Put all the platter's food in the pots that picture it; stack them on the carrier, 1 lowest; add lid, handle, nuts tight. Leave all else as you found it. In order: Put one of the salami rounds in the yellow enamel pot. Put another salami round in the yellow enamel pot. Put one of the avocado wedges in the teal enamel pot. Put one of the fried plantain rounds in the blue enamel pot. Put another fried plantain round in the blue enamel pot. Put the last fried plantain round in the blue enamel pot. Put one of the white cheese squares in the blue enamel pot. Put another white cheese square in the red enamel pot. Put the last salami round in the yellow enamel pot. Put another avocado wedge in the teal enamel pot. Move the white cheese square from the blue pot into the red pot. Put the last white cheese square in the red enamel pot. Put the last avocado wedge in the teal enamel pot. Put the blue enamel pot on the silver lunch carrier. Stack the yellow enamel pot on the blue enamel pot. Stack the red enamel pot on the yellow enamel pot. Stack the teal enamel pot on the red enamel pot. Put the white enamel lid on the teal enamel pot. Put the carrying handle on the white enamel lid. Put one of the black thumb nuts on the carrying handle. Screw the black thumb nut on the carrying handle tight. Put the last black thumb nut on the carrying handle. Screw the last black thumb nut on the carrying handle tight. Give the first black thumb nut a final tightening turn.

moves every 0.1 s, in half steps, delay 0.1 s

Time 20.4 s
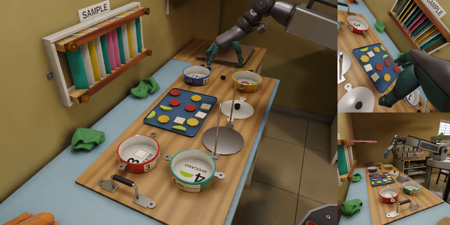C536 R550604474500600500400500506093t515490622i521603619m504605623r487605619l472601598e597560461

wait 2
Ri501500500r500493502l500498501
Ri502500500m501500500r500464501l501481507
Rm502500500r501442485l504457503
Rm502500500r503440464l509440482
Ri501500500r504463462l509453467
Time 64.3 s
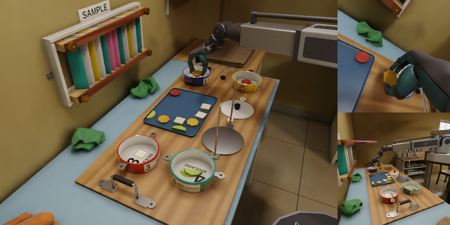C536 R530634522500600499425500566038t515517622i524570623m506571622r492528565l483531557e568581489

R506516583500504500500
R503514561
R502508533
hold
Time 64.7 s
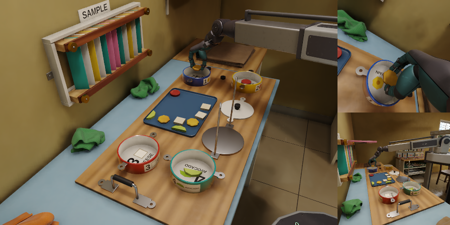C536 R531637538500600499426500567038t514517622i524570623m506571622r492528565l483531556e568584502

R499500498
hold
R499504498
R497524500
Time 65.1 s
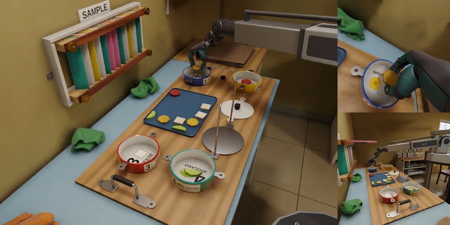C536 R531637538500600500426500568038t515517622i524570623m506571622r492528565l483531556e568584502

R494546500
R494554500
R497550500
R499540498
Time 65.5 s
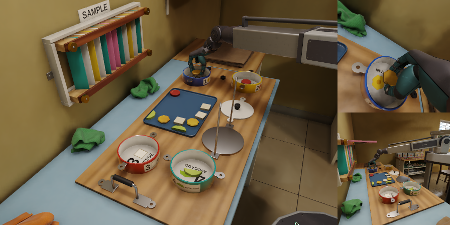C536 R530645538500600500426500567038t515517622i524570623m506571622r492528565l483531556e568591503

R499528498t500508499i500495500m500498500
R499514498t500503500i500498500m500499500r500500499
Rt500499500i500500499m500500499r500500501
Ri500501500m500501500r499500500
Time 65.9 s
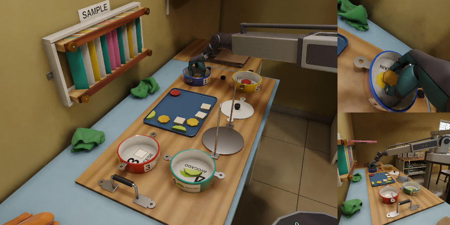C536 R530652538500600500426500568039t514517622i524571623m506572623r492528565l483531556e567596503

Rt500499500m500501500r500500499
Rt500499500i500501500m500501500r500500499
Rt500497500i499503500m500503500
Rt501495500i499504500m500504500
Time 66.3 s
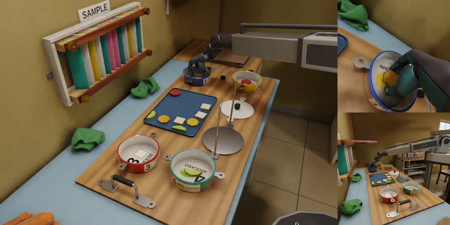C536 R530652538500600500426500568043t514515622i524573623m506573623r492528565l483530556e567597503

Ri500503500m500503500
Rt501496500
hold
hold
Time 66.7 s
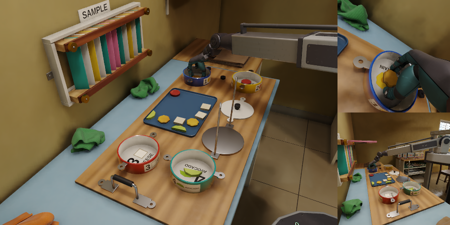C536 R530652538500600500426500568051t515510622i524576623m506577623r492528565l483530556e568597503

hold
R499470498
R498442494t500498500i500505500m500505500r500500503l500500502
R486434469t499500500i500507500r500501506l500500505
R473444442t500502500i500505500m500505500l500501510
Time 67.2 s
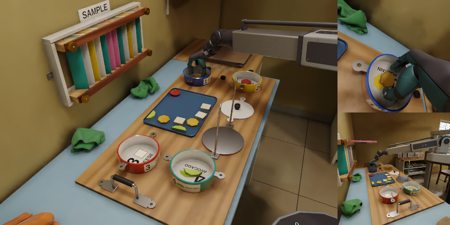C536 R530646538500600500426500568053t515509622i524577623m506578623r492528566l483530557e568591502

R462460421t500503500r499502508l500501507
R459478411502498499500r499502506l500501505
R456488405r499502504
R455492404500498500500t500501500r500501503l500501502
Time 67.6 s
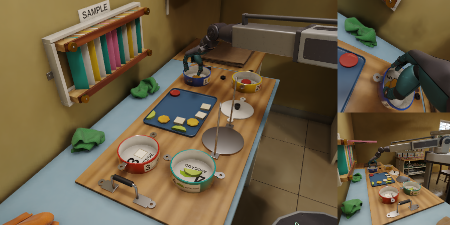C536 R524637523500600500426500567055t515512622i524582623m506583623r491530575l483531565e562583488

R455496404498496501500l500501502
R456498405l499501504
R456500405
R455502404499498498500
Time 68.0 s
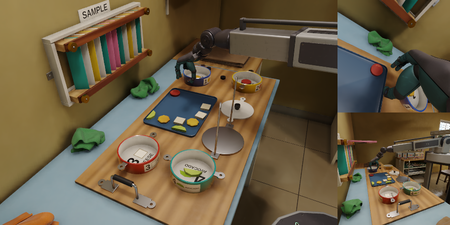C536 R513635499500600500425499566055t515512622i524582623m506583623r491531578l482532569e554582465

R455504404
R456508405500496500500
R458512407
R456514408
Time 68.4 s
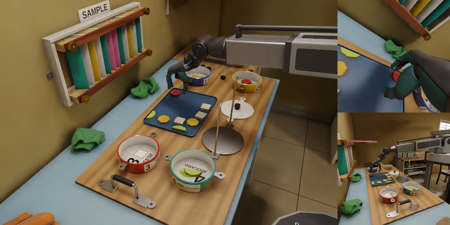C536 R504637479500600501423500564055t515512622i524582623m506583623r491531578l482532570e547583447

R455518406497498500500
R458520409
R465520424498498501500
R474516443500498500500
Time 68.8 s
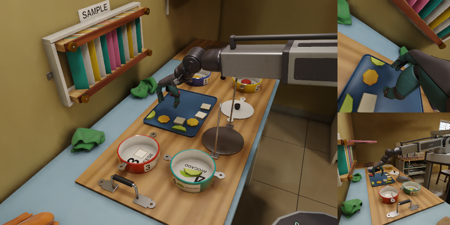C536 R495641459500600500423500564055t515512622i524582623m506583623r491531578l482532570e540587432

R486510469500498500500
hold
R498500501
hold
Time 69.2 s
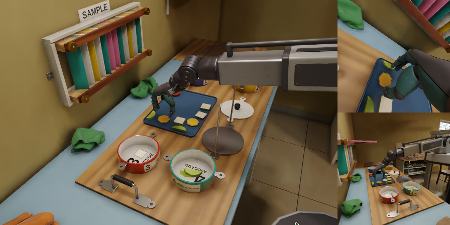C536 R492642453500600500422500563055t515512622i524582623m506583623r491531578l482532570e539588428

hold
hold
hold
R501500502
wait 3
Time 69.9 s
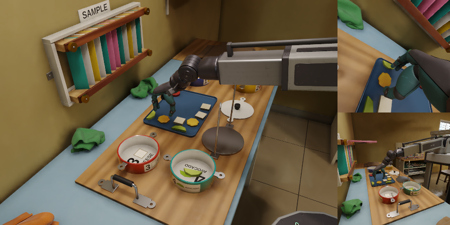C536 R493642453500600500422500563055t515512622i524582623m506583623r491531578l482532570e539588429

R498520501m500499500
R498540504t500504500i500501500m500498500r500500499l501500500
R500540503t500501500i500502500m500499500l501500501
R500530500t500501500i500503500
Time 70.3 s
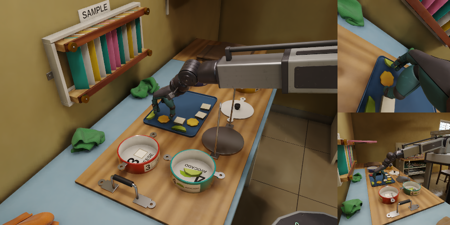C536 R493648454500600500422500563053t515514622i524583623m506581623r491531578l482532570e539593429

R500522500t500505499i500499500m500498500r500500498l500500499
R498518501t501509499i500496500m500496500r500499496l501499496
R498512501r500499496l502499496
Rt500494500i500500499m500503500r500500501l500500502
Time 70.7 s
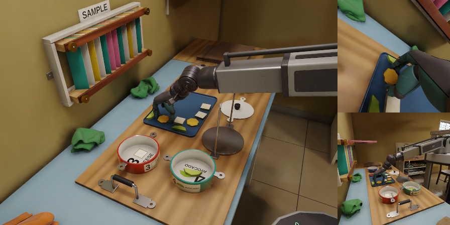C536 R493652454500600500422500563045t516520621i524581623m506579623r492531575l483531567e539596429

Rt499492501i500501500l500501502
Rt499497501m500497500l499501504
Ri500496500l500501502
Rt500501500i500497499
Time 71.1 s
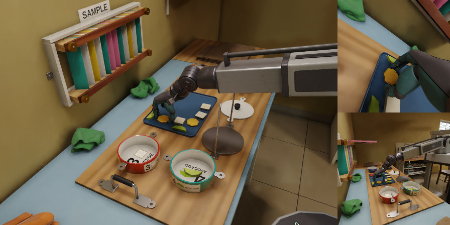C536 R493652454500600500422500563046t515518622i524581623m506577623r491531578l482532570e538596429

Rt500502500i500498500m500496500
Ri500496500m500496500
Ri500495500m500499500
Rt500497500i500495500m500501500
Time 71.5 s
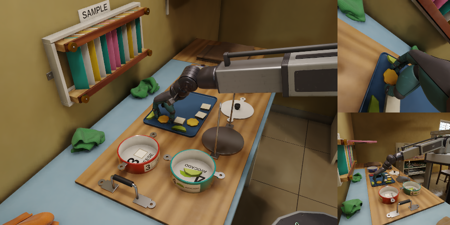C536 R493652454500600500422500563043t516518622i524577623m506575623r491531578l482532570e538596429

Ri500495500
Rt500503500i500499500m500498500
Rt500509499i499499500m500496500r500499496l501499498
Rt500510499i499498500l502499496
Rt500510498i499496499m500496499r500499496
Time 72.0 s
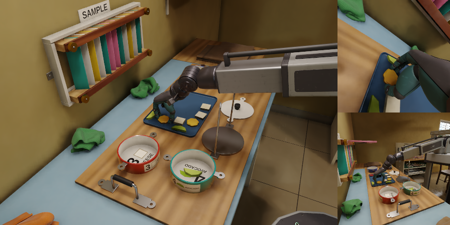C536 R493652454500600500422500563040t515519622i523575623m506575623r492531576l482531568e539596429

Ri500495500m500494499r500499496l502499496
Rr500499496l501499496
Rt500509499r500499496l501499496
R500490500r500499496l501499496
R501466504r500499496l501500497
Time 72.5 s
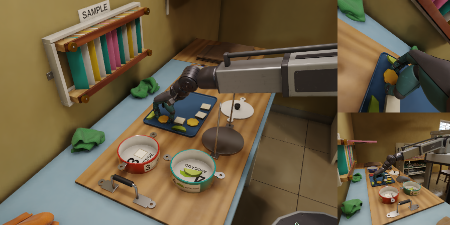C536 R493652454500600500422500563039t515520622i524574623m506574623r492529571l483530562e539595429

R510448523r500499496
R522446552500502500500r500499496l500501498
R532450573
R536456583500502500500t501509498r500500496l500501499
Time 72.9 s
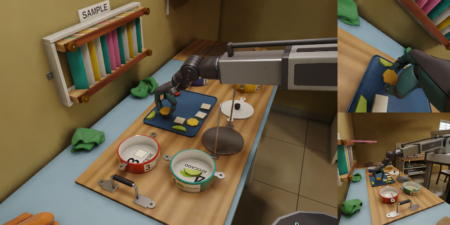C536 R495643459500600500423500563038t515520622i524574623m506573623r492528568l484530559e541588434

R538464586
R538472589500502500500
R541482592
R542492593502504499500
